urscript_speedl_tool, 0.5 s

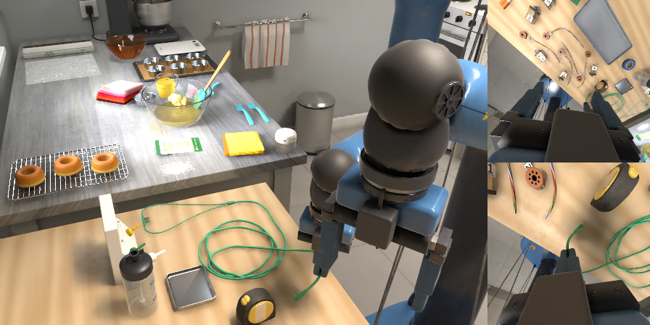R 152 628 624, 0 100 0, -92 0 39, 4. L 144 367 353, 0 100 0, -83 0 56, 94. Camera 1536, 0 53 85, 100 0 0

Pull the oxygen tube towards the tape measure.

speedl(in_tool([0.006, -0.067, 0.135, 0.00, 0.00, -0.34]), a=5) # right
rq_move(255) # right
speedl(in_tool([0.000, 0.000, 0.000, 0.00, 0.00, 0.00]), a=5) # left
rq_move(0) # left
